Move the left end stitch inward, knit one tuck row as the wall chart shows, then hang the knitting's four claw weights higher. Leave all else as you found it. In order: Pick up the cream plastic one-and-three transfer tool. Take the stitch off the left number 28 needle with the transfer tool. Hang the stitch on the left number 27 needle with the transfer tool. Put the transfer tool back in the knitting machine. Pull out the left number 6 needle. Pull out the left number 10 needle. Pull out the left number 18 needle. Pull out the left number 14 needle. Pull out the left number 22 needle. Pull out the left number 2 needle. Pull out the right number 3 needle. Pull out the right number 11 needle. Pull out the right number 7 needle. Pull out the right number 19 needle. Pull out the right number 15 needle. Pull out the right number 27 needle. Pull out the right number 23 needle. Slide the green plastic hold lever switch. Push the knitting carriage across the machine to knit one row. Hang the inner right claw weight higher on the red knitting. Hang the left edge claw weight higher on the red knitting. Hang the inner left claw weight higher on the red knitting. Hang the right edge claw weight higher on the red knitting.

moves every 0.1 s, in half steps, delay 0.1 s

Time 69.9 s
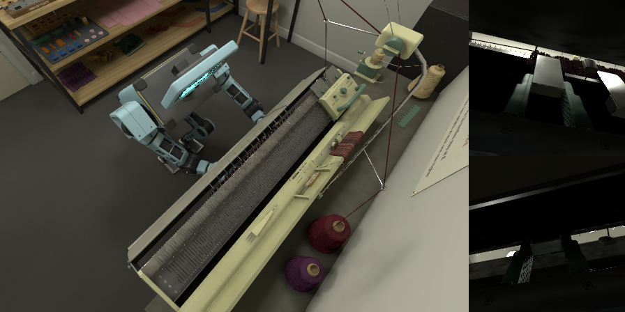C561 R527719370510401490566499575038e450788399 L565717413511401492434498425037e534784489

R500502500 L500502500
R498500501501500502515 L498500501501500502515
R498500501
R500500500500500500500
hold
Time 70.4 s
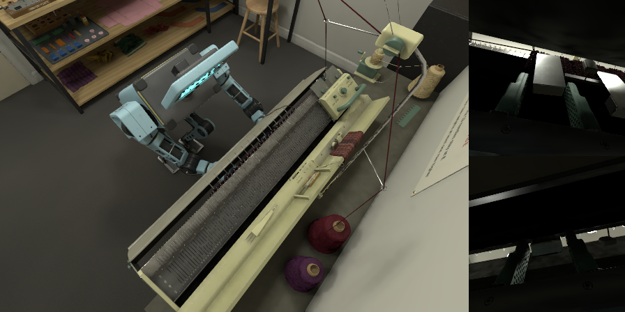C561 R527719370511401489567499575053e449789399 L564717413512401492434498425052e534784490

R500502500 L500502500
R500514500 L500510500
R500528500 L500524500e503500503
R502548499 L502542499
R502560499 L502554499
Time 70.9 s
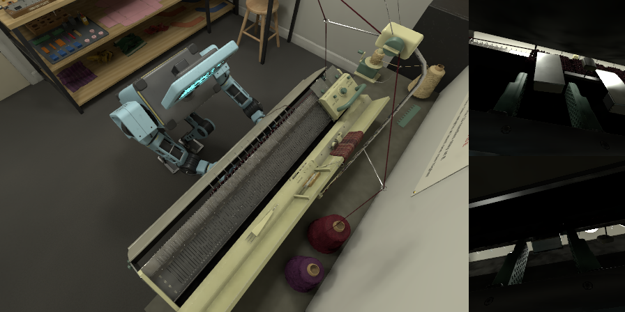C561 R527722370511401489566499575053e449789399 L564720413512401492434498425052e534784490

R496560493 L499558496
R488550486 L495550494
R478534474 L485538486
R467518462 L474526475
R450504448 L464512465
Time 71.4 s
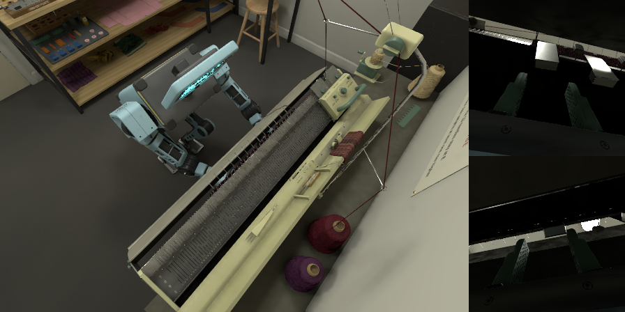C561 R524736367511401489566499575053e446791398 L563733411512401492434498425052e530787488

R440498436 L456500458
R432498427 L451496452
R428498422 L450496451e482492460
R425498422 L460496463e488492471
R428498425 L476498478500500497500e492496481
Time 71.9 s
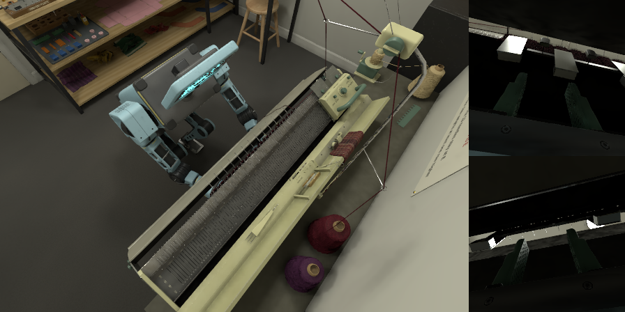C561 R508736349511401489566500575053e434797390 L551734399512401492434498425052e524788479

R433500428 L489500491
R438498434
R454498453
R472500471
R488500486
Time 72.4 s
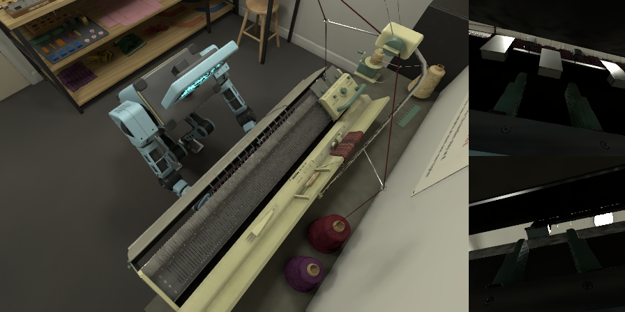C561 R491736331511401490566500575053e423799381 L548734397511401492434499425052e523787476

hold
hold
hold
hold
hold
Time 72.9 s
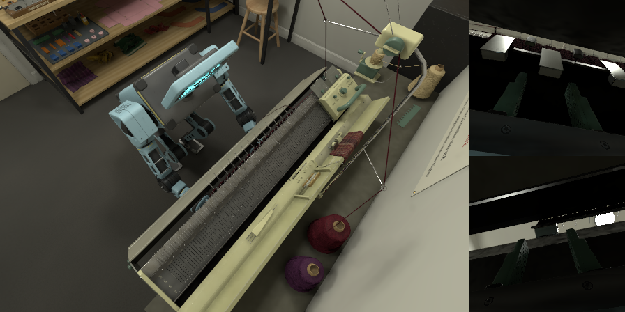C561 R489736330511401489566499575053e422799380 L548734397511401492434499425052e523787476

hold
hold
hold
hold
hold
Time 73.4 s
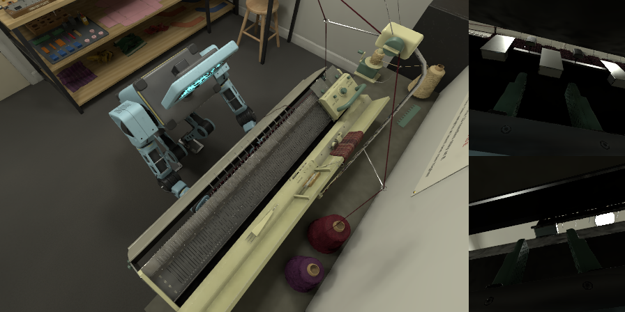C561 R489736330511401489566499575053e422799380 L548734397511401492434499425052e523787476

hold
hold
R500492497 L500492497
R500482497499500498500 L502482493
R502468496 L501468492500502503500
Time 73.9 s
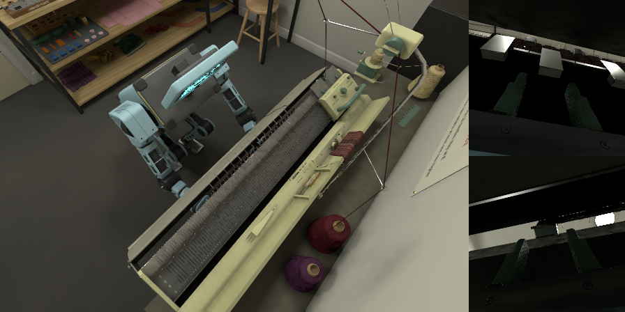C561 R490735329511401489566499575053e422799380 L548733396511401492434499425052e523787476

R503460495 L501460492
R502456496 L499456493
R499458498 L499460496
R500466500 L500468500
R500478500 L500478500
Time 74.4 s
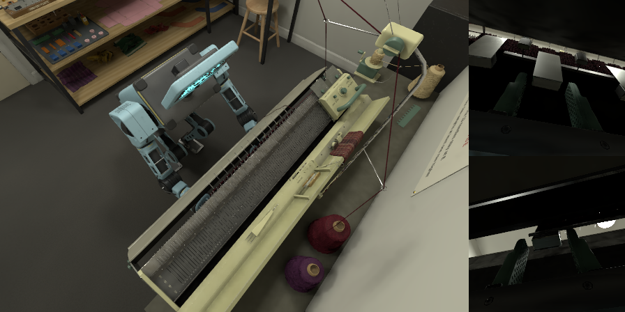C561 R490725328510401490567499575053e424797378 L548723395512401492433498426052e525785474

R500490500 L500488500
hold
hold
R500500500500500500479 L500502500500500500479
hold
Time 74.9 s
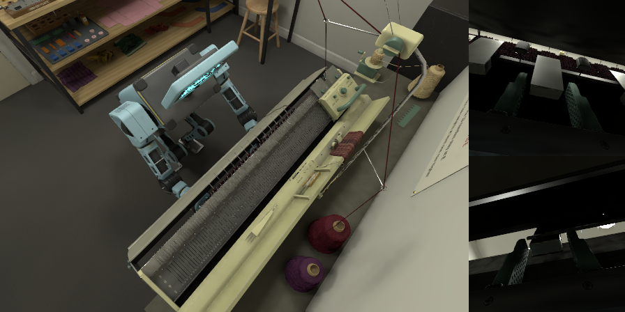C561 R490722328510401490567499575053e424796377 L548720395512401492433498426052e525784474

hold
hold
hold
R500500500500500500492 L500500500500500500492
hold
